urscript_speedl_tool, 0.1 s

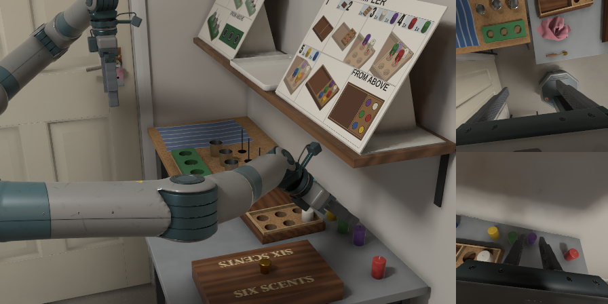R 282 666 1158, 71 65 27, 36 0 -93, 38. L -324 436 1430, 0 100 0, 30 0 -95, 128. Base. Camera 751, 0 39 92, 100 1 0

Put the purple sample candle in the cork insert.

speedl(in_tool([0.004, 0.001, 0.005, 0.00, 0.00, 0.00]), a=5) # right
rq_move(178) # right
speedl(in_tool([0.000, 0.000, 0.000, 0.00, 0.00, 0.00]), a=5) # left
rq_move(0) # left
set_base([0.000, 0.000, 0.00])
